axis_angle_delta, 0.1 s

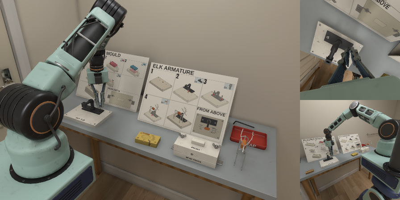R 529 266 73, -1 0 -100, 73 -68 -1, 8. Camera -207 -438 636, 77 43 -48, 50 -87 2

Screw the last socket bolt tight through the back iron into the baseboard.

position: 0.0 0.2 -0.2; gripper: 0.0
